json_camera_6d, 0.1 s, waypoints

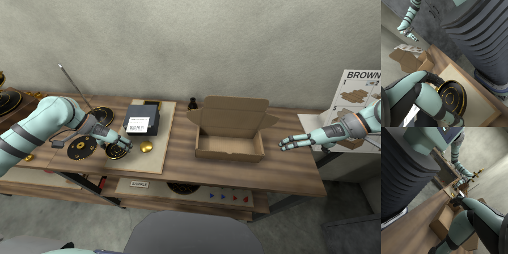R 333 72 484, -14 59 80, -99 -10 -10, 81, tips 13 -31 89, 18 110 90, 3 111 91. L -259 76 575, 0 59 81, -100 -6 5, 73, tips 12 5 104, 18 -81 105, 3 -81 105. Base. Head 6 50. Camera 576, -1 -59 -81
{"right": {"position": [0.333, 0.072, 0.484], "rotation": [-0.021, 0.802, -0.597, -0.990, -0.098, -0.097], "gripper": 0.081, "thumb": [0.013, -0.031, 0.089], "index": [0.018, 0.110, 0.090], "middle": [0.003, 0.111, 0.091]}, "left": {"position": [-0.259, 0.076, 0.575], "rotation": [-0.075, 0.805, -0.588, -0.997, -0.059, 0.046], "gripper": 0.073, "thumb": [0.012, 0.005, 0.104], "index": [0.018, -0.081, 0.105], "middle": [0.003, -0.081, 0.105]}, "base": [0.000, 0.000, 0.000], "head": [0.105, 0.872]}

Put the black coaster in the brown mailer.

{"right": {"position": [0.332, 0.073, 0.484], "rotation": [-0.022, 0.805, -0.593, -0.991, -0.096, -0.093], "gripper": 0.081, "thumb": [0.013, -0.031, 0.089], "index": [0.018, 0.110, 0.090], "middle": [0.003, 0.111, 0.091]}, "left": {"position": [-0.257, 0.048, 0.539], "rotation": [-0.073, 0.806, -0.588, -0.997, -0.058, 0.044], "gripper": 0.059, "thumb": [0.013, -0.017, 0.105], "index": [0.017, -0.066, 0.106], "middle": [0.004, -0.074, 0.106]}, "base": [0.000, 0.001, 0.000], "head": [0.099, 0.871]}
